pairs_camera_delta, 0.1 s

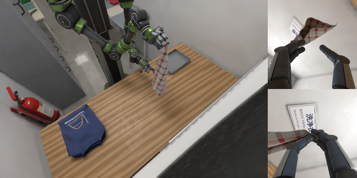R 153 -224 617, 51 62 -60, -15 -63 -77, 0, tips 0 0 143, 12 5 148, -12 2 148. L 141 -145 1011, 37 60 -71, 83 13 54, 39, tips 0 29 145, 12 -27 147, -12 -28 146. Base. Camera 1049, -8 -52 -85

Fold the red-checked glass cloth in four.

R: position x=+7 y=-12 z=+2 rotation rx=-0.1 ry=+2.3 rz=+3.3 thumb thumb_x=+0 thumb_y=+24 thumb_z=-16 index index_x=+0 index_y=-27 index_z=-16 middle middle_x=+0 middle_y=-25 middle_z=-16 | L: position x=+0 y=+8 z=-3 rotation rx=-2.2 ry=+6.3 rz=-5.4 grip=+1 thumb thumb_x=+0 thumb_y=+0 thumb_z=+0 index index_x=+0 index_y=-1 index_z=+0 middle middle_x=+0 middle_y=+0 middle_z=+0 | base forward=+0 left=+0 turn_left=+0.0
